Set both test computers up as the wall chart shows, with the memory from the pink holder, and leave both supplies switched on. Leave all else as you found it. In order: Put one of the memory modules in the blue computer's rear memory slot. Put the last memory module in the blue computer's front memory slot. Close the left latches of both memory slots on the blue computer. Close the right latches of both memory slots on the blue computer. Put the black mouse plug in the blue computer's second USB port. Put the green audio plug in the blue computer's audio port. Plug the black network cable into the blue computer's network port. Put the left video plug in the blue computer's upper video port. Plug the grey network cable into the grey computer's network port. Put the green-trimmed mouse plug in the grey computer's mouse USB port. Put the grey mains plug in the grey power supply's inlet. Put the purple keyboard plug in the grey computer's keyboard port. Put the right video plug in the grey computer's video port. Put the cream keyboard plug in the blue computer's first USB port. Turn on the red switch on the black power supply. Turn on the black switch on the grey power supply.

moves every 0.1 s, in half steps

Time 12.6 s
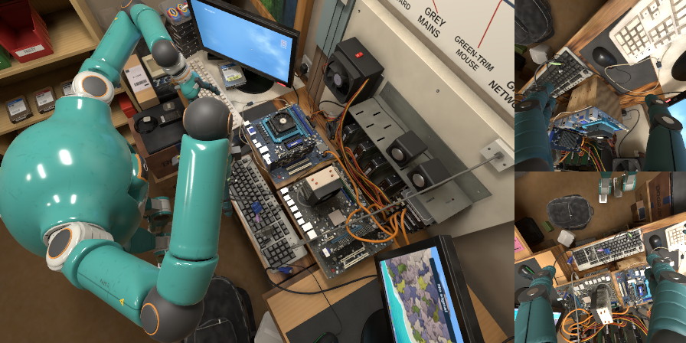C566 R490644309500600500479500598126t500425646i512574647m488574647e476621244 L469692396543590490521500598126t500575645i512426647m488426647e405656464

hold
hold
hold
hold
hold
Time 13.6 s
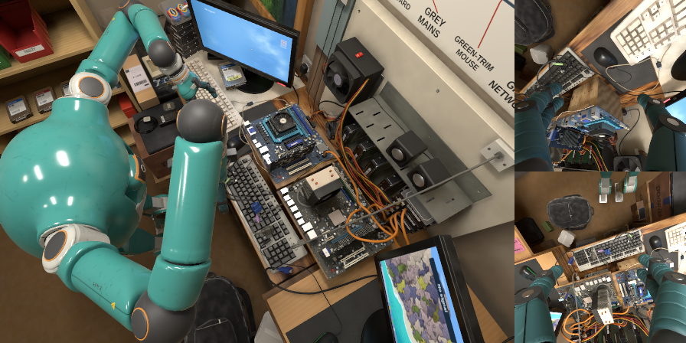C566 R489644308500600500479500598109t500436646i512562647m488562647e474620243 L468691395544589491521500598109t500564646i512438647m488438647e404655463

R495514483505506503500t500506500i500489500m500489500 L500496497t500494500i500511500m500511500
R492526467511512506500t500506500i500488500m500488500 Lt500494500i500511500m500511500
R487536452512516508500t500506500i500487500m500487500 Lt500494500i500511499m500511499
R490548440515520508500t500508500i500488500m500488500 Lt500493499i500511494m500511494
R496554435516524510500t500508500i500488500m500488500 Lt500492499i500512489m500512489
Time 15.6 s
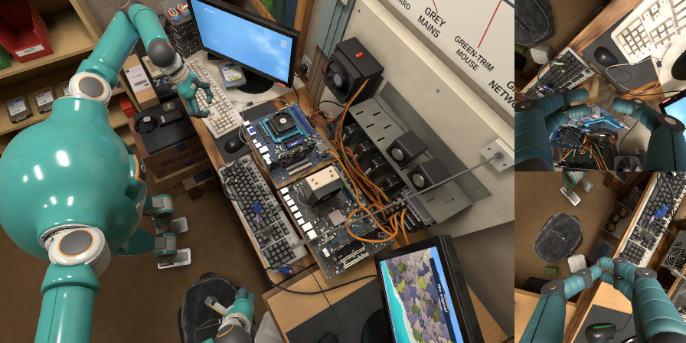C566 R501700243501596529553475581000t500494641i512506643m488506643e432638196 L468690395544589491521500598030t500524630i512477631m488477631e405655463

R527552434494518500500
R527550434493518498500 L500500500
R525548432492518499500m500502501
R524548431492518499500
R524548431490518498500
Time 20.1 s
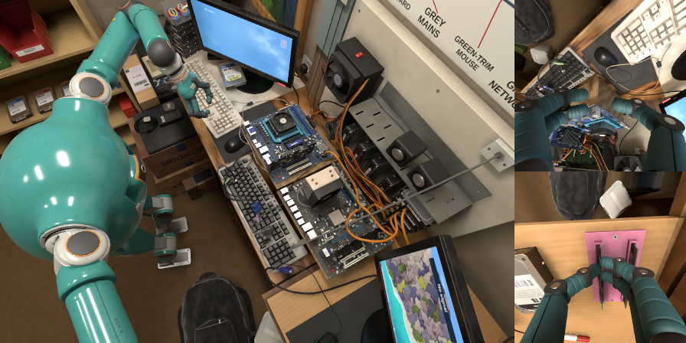C566 R525745174506598483589502546000t500492645i512507646m488507646e456656204 L468690395544589491521500598030t500524630i512477631m488477631e405656463

R500494500
R500488500
R500476500
R503464503
R506452513
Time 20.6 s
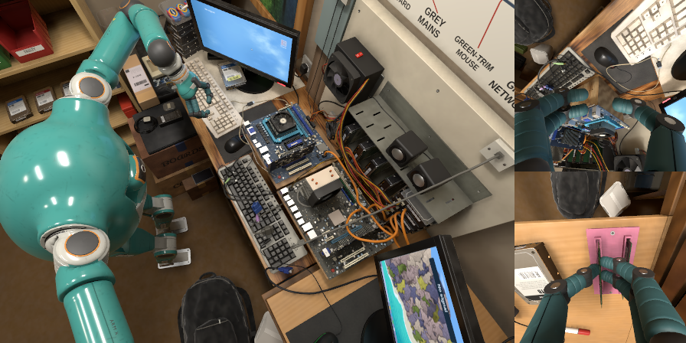C566 R525739175506598483589502546000t500492645i512507646m488507646e455654203 L468690395544589491521500598030t500524630i512477631m488477631e405656463

R510446529503500500500
R515446553506500500500
R522446576507500502500
R524446588507498502500
R524444591507498502500e512480513
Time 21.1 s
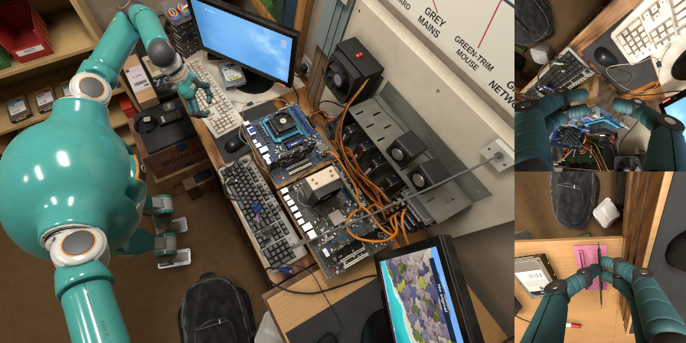C566 R530725190506599488588500547000t500492645i512507646m488507646e454649203 L468690395544589491521500598030t500524630i512477631m488477631e405656463

R523440592507500502500
R518436590
R513436590503498500500
R512432589
R509430588501498499500
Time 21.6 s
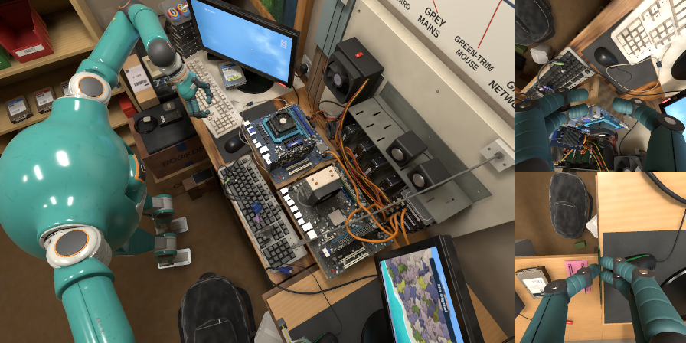C566 R535705218506599492588499548000t500492645i512507646m488507646e458644207 L468690395544589491521500598030t500524630i512477631m488477631e405655463

R505428587499498496500
R501426582496500496500e513472521
R496424583495500494500e514472522
R492422582494500490500
R487422579492500488500
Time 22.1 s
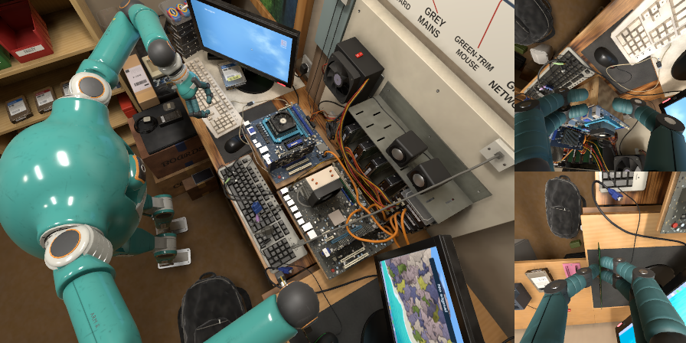C566 R535687239512598488587495548000t500492645i512507646m488507646e462638212 L468690395544589491521500598030t500524630i512477631m488477631e405655463

R480420577491502484500
R473422575489504478500
R466424570487506474500
R462432563487506474500
R467450548490506477500
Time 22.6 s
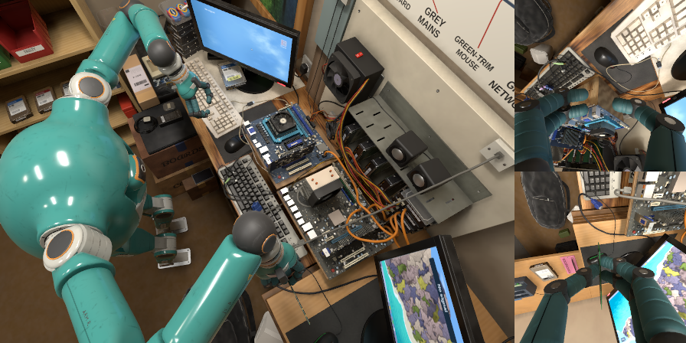C566 R527664260534591475586480546000t500492645i512507646m488507646e463631217 L468690395544589491521500598030t500524630i512477631m488477631e405655463

R477470528494504481500e495480507
R489486512e494486502
R497496503e499496501
Re503504500
R500500500500500500500
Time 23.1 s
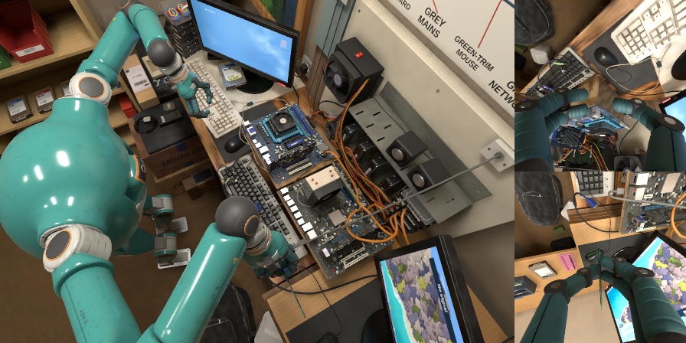C566 R525661262539588473586476545000t500492645i512507646m488507646e463629218 L468690395544589491521500598030t500524630i512477631m488477631e405655463

hold
R500500500
B500500506
B500500515
B500500526
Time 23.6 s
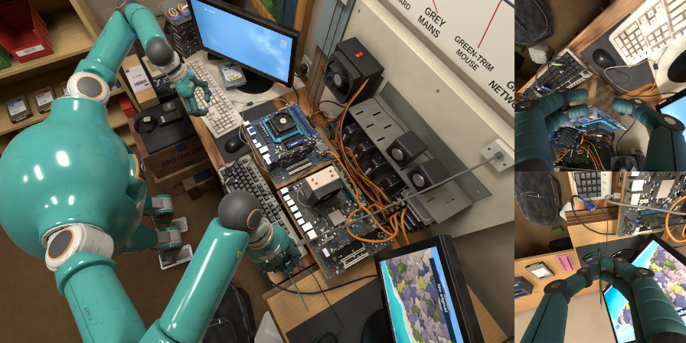C566 R527661267540588474584476548000t500492645i512507646m488507646e465629219 L466690397544589492518500598030t500524630i512477631m488477631e402655464

B500500536
B500500547
B500500555
B500500561
B500500568
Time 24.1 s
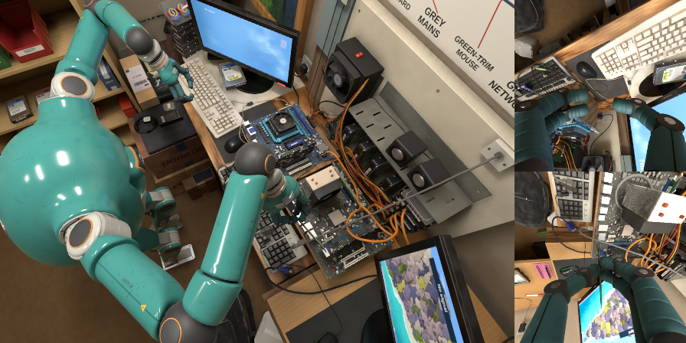C566 R535661297544588483573476564000t500492645i512507646m488507646e482629237 L449690413545589501498500600030t500524630i512477631m488477631e376655465

B500500573
B500500576
B500500577
B500500577
B500500576
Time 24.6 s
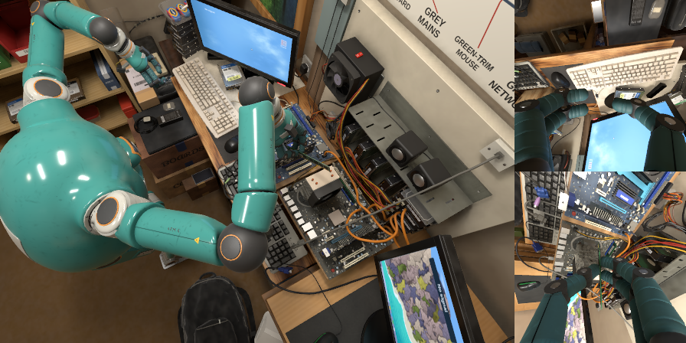C566 R536661344547588496551476582000t500492645i512507646m488507646e503629270 L420690429543589514469500595030t500524630i512477631m488477631e335655458

B500500573
B500500568
B500500562
B500500555
B500500548
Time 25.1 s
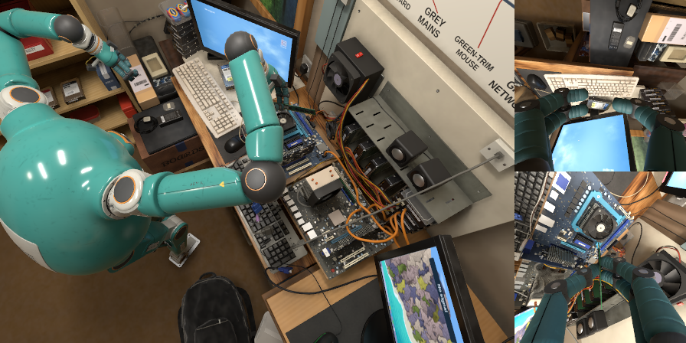C566 R526661381547588508530476592000t500492645i512507646m488507646e513629303 L393690436538589524447500585030t500524630i512477631m488477631e303655443

B500500538
B500500527
B500500517
hold
hold
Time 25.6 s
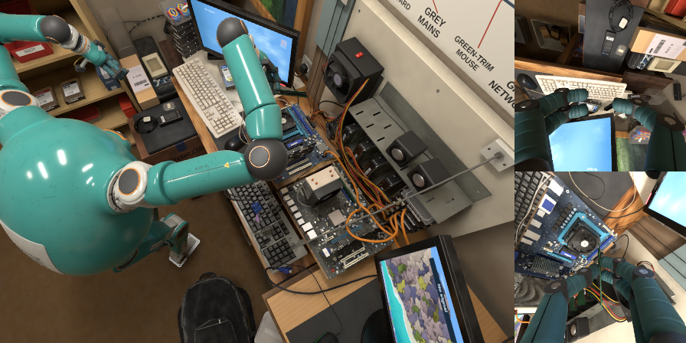C566 R522661392546588511523476594000t500492645i512507646m488507646e514629316 L385690437536589527441500580030t500524630i512477631m488477631e292655435

hold
hold
hold
R507510505500506503500i500485492
R518522511501514507500
R530536522501524513500
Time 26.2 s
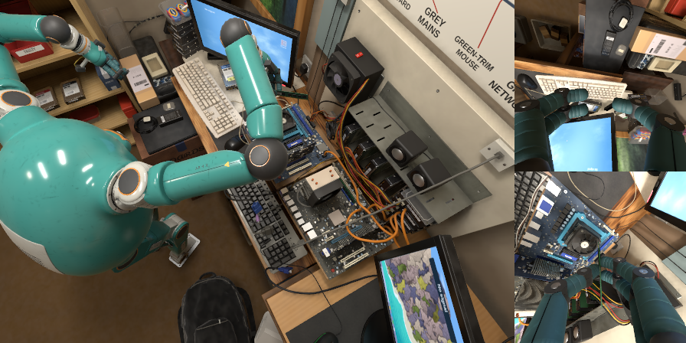C566 R523663393544589509528476593000t500492645i512507646m488507646e514630317 L385690437536589527441500581030t500524630i512477631m488477631e292655435

R542550530502534517500
R553564539501542523500
R560570543500548524500
R561576542499552523500
R559578539497550518500
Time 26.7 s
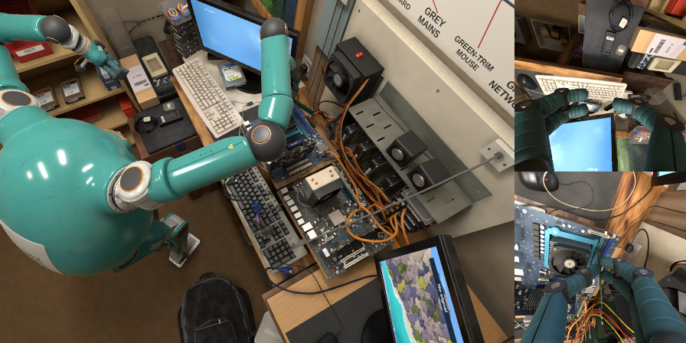C566 R537681402526597494567486573000t500492645i512507646m488507646e514636332 L385690437536589527441500581030t500524630i512477631m488477631e292655435

R550574533496542514500
R541566528496534511500
R527548522498522507500e483522550
R516530512498512504500
R508512503500506500500
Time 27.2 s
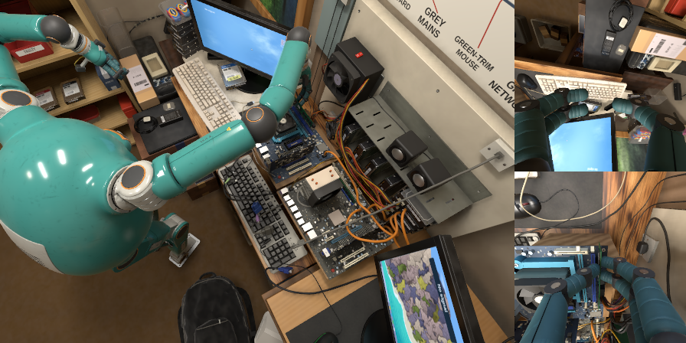C566 R547696409513598486586496551000t500492645i512508646m488506646e510644348 L385690437536589527441500581030t500524630i512477631m488477631e292655435

R503506500
hold
hold
R500494500
R500488497i500484492m500485493
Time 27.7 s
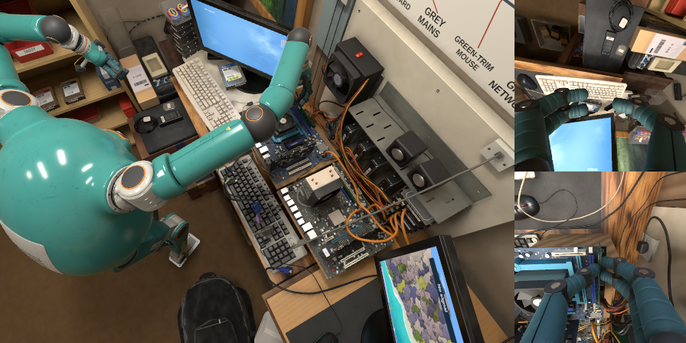C566 R547697409513598486586496550000t500492645i512508646m488506646e510645348 L385690437536589526441500581030t500524630i512477631m488477631e292655435

R501484492500498500500
R499482487501498499500
R500484482502496496500
R499488477502494496500
R499494477502496496500
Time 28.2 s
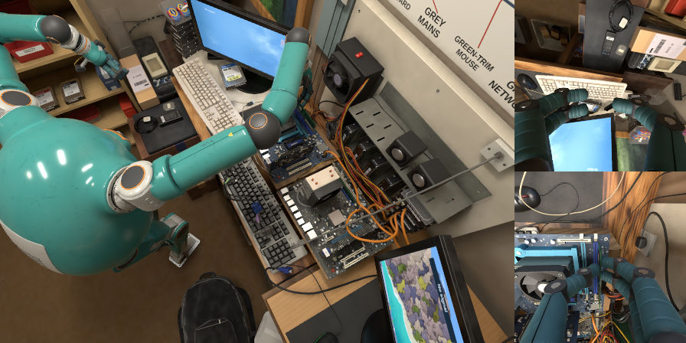C566 R547693404516598488584493553000t500492645i512508646m488506647e512642342 L385690437536589526441500581030t500524630i512477631m488477631e292655435

R500498482502498496500
R499500490
R500500497
hold
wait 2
R500504500497502500500
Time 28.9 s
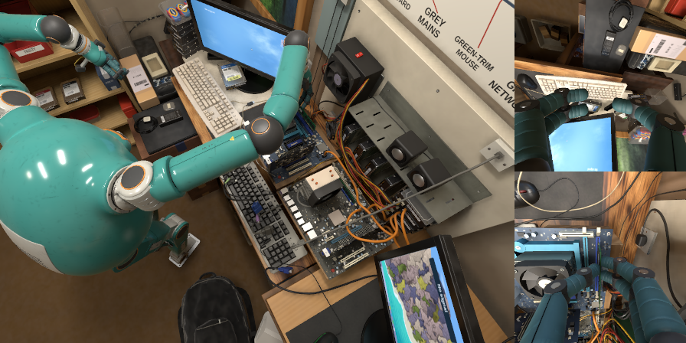C566 R547693402518598488584491554000t500492645i512508646m488506647e514642338 L385690437536589527441500581030t500524630i512477631m488477631e292655435

R500510500496506501500
R500512500
R500512500499502501500
R499512499
R499512499
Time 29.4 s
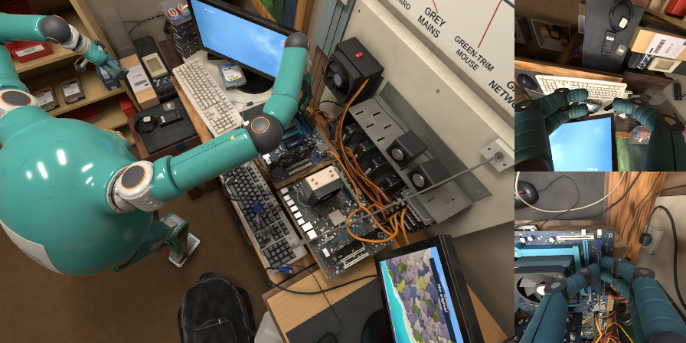C566 R547696402516598485586493551000t500492645i512508646m488506647e513643340 L385690437536589527441500581030t500524630i512477631m488477631e292655435

R500510500
R500510500
R500510500
R500512500
R500516500
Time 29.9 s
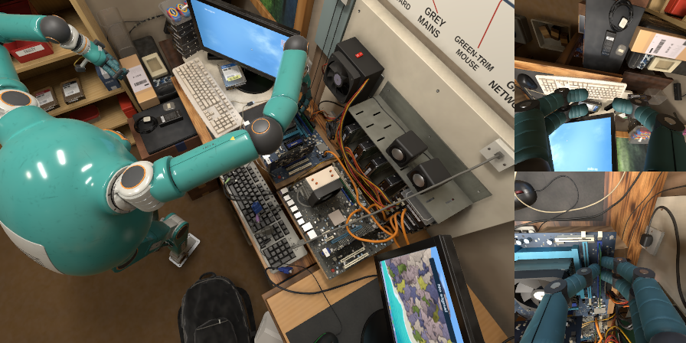C566 R547698402517598486586493551000t500492645i512507646m488506647e514644339 L385690437536589527441500581030t500524630i512477631m488477631e292655435

R501520499
R501524499
R501502501500500500500i500485494m500484492
hold
hold
hold
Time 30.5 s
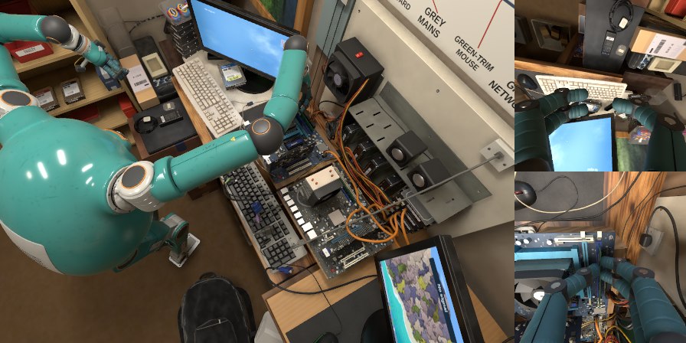C566 R547697402517598486586492551000t500492645i512507646m488506646e514644339 L385690437536589526441500581030t500524630i512477631m488477631e292655435

R501504499
R501504499499500501500
hold
R500502500
R500500500
R500498500
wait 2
Rt500513493i500490495m500489495
Rt500503499i500498499m500497499
Rt500499500i500501500m500501500
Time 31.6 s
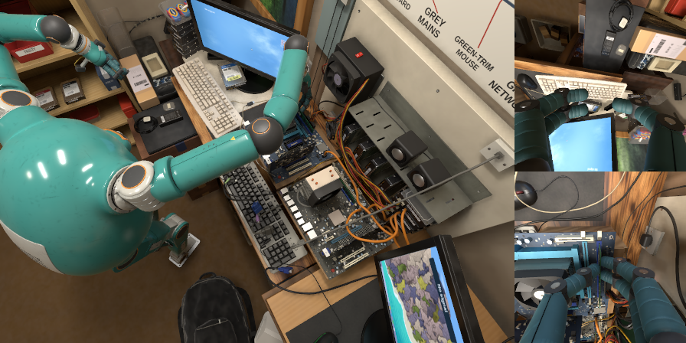C566 R547697402517598486586493551000t500491645i512508646m488507647e514644339 L385690437536589527441500581030t500524630i512477631m488477631e292655435

Rt500498500i500502500m500502500
Rt500497500i500503500m500503500
Rt500496500i500505500m500506500
Rt500495500i500504500
Rt500497500
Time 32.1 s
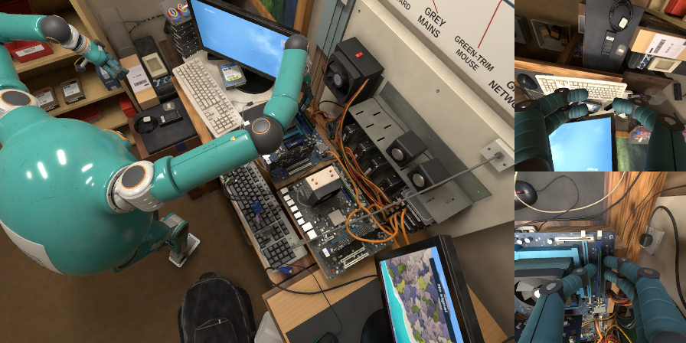C566 R547697402517598486586493551011t500485645i512513646m488513647e514644339 L385690437536589527441500581030t500524630i512477631m488477631e292655435

hold
hold
R500498500
R500492500
R499480499
R495466497500496497500
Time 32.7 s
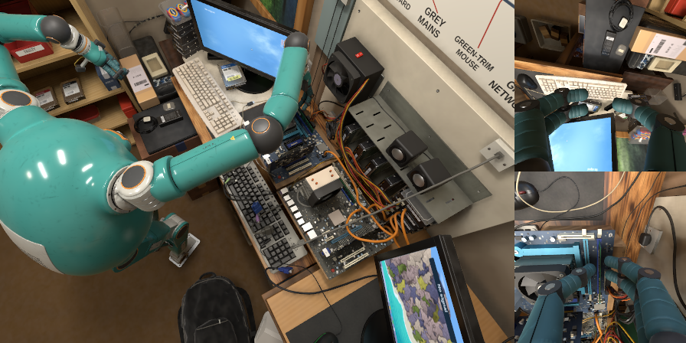C566 R546694402517598486585493552012t500485645i512514646m488514647e514643339 L385690437536589526441500581030t500524630i512477631m488477631e292655435

R486452493502488496500
R475442487502478493500
R463436482504468489500
R452434476504458486500
R442434471504452483500
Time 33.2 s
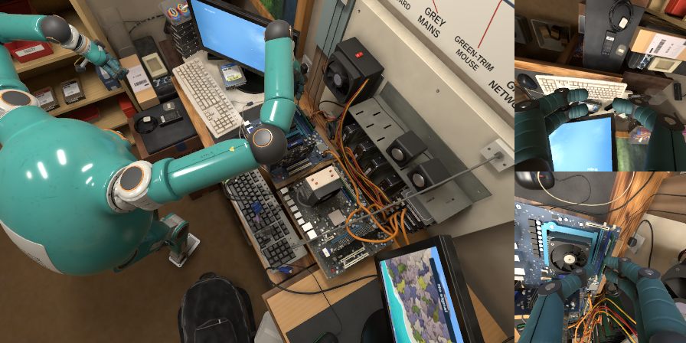C566 R537677397530595496565483574012t500485645i512514646m488514647e515636329 L385690437536589526441500581030t500524630i512477631m488477631e292655435

R439434471501450480500e499466442
R441438472500452482500
R446444475500458482500
R457458479498466483500
R471468485498476489500
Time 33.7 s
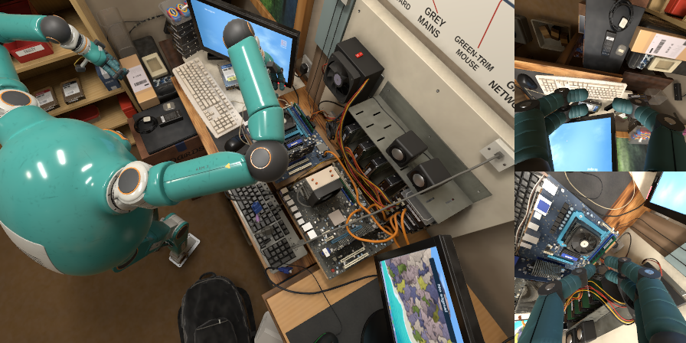C566 R523662391545588511528474592012t500485645i512514646m488514647e514630315 L385690437536589526441500581030t500524630i512477631m488477631e292655435

R484480490498486494500
hold
R499498501500498500500
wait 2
R500502500 B500500499
B500500493
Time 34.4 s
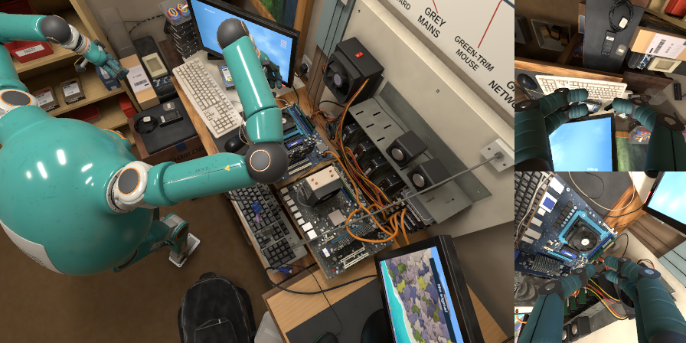C566 R522660391546588513523474594012t500485645i512514646m488514647e514629314 L385690437536589527441500581030t500524630i512477631m488477631e292655435

B500500483
B500500472
B500500461
B500500452
B500500444
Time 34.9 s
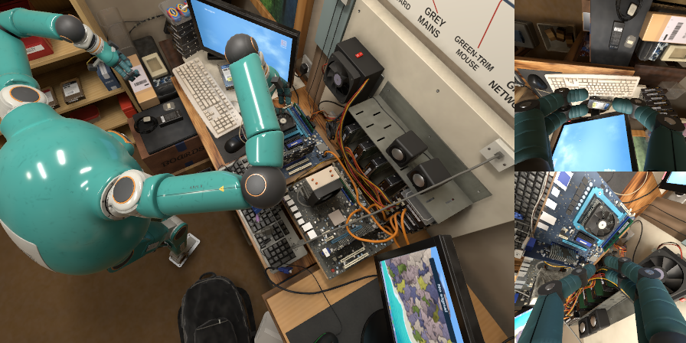C566 R528660376547588508533474591012t500485645i512514646m488514647e512629298 L396690436539589523449500586030t500524630i512477631m488477631e306655445

B500500437
B500500431
B500500427
B500500424
B500500422
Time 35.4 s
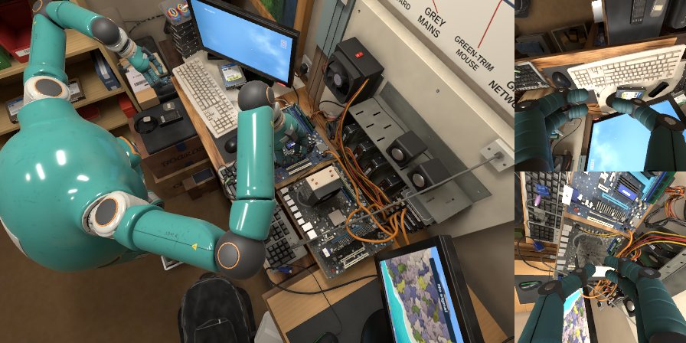C566 R537660331548588494557474578012t500485645i512514646m488514647e501629263 L427690426543589511476500597030t500524630i512477631m488477631e341655460

B500500422
B500500424
B500500428
B500500432
B500500439
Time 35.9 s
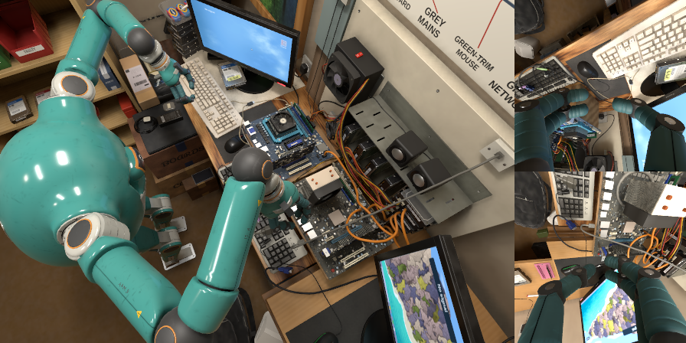C566 R533660290544588482575474560012t500485645i512514646m488514647e479629232 L452690410545589499502500600030t500524630i512477631m488477631e381655465

B500500445
B500500453
B500500463
B500500474
B500500484
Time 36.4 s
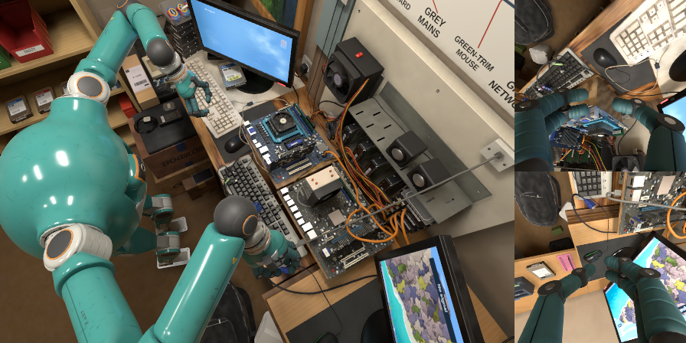C566 R524660262540588474585474545012t500485645i512514646m488514647e462629217 L467690395544589491521500598030t500524630i512477631m488477631e404655463

hold
hold
R500502500 B500500500
R502508490
R503520479500500503500
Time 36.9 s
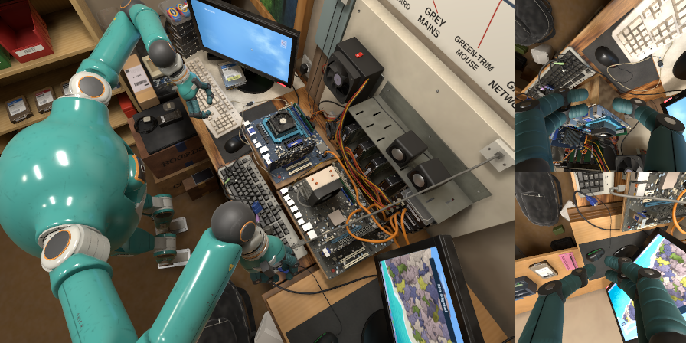C566 R524660260540588473586474544012t500485645i512514646m488514647e461630215 L468690394544589490522500598030t500524630i512477631m488477631e406655463

R504536462502500506500
R507550448504500507500
R510562435504498510500
R510568427504498510500
R509574423504500510500
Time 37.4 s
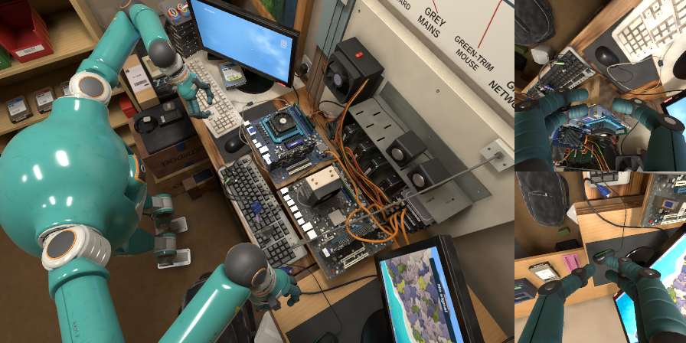C566 R525673247534591476587479544012t500485645i512514646m488514647e454635207 L468690394544589490522500598030t500524630i512477631m488477631e406655463

R509574423504500510500
R512574423504498510500
R512574423504498510500
R510574424504500510500
R511574421504500510500
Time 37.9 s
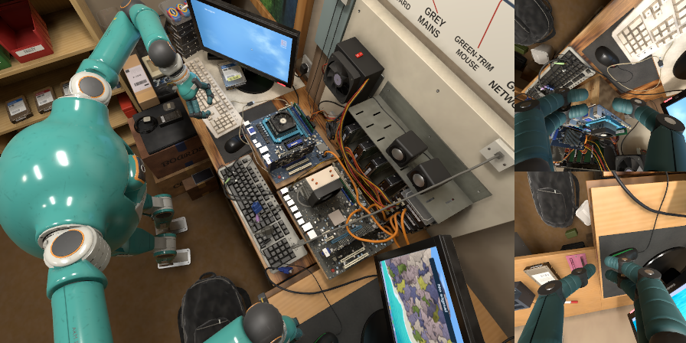C566 R528694225525595479589487544012t500485645i512514646m488514647e447640202 L468690394544589490522500598030t500524630i512477631m488477631e406655463

R512572423504498510500
R511574421504498510500
R510574424504500510500
R510574424502500509500e521514508
R512574423502498509500
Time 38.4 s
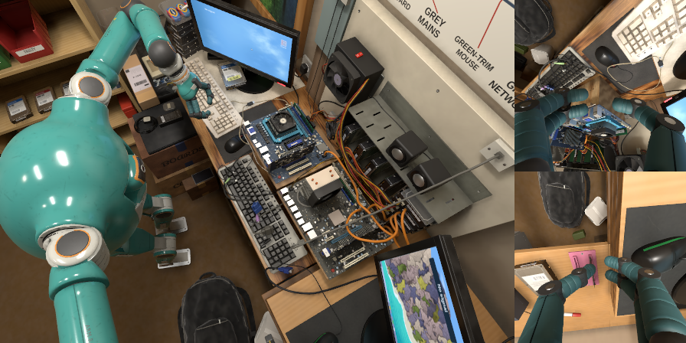C566 R531717201514598483589495545012t500485645i512514646m488514647e450644202 L468690394544589490522500598030t500524630i512477631m488477631e406655463

R513570424505498509500
R510564433504500507500
R508554442501500507500
R505540458
R504526475500500503500
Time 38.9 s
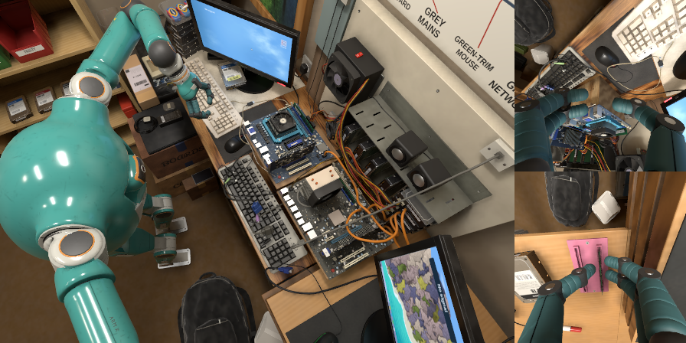C566 R533732185507599486589500545012t500485645i512514646m488514647e459653206 L468690394544589490522500598030t500524630i512477631m488477631e406655463

R502512487501500501500
hold
hold
hold
R501504501
